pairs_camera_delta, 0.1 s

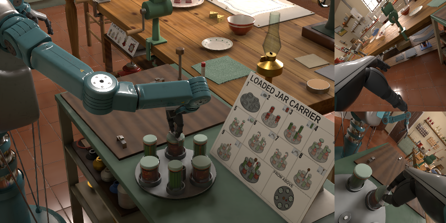R 26 64 1697, 1 85 52, -48 -46 75, 5, tips 15 33 124, 15 61 125, 7 45 63. L -538 -320 2268, 1 85 52, -55 44 -71, 96, tips 15 12 123, 21 -106 124, 4 -106 125. Base. Camera 1036, -1 -85 -52

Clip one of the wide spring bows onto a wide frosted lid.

R: position x=+0 y=+0 z=+0 rotation rx=+0.1 ry=+0.0 rz=+0.0 grip=-5 thumb thumb_x=+1 thumb_y=+9 thumb_z=-2 index index_x=+1 index_y=-7 index_z=-2 middle middle_x=+0 middle_y=+0 middle_z=+0 | L: position x=+0 y=+0 z=+0 | base forward=+0 left=+0 turn_left=+0.0
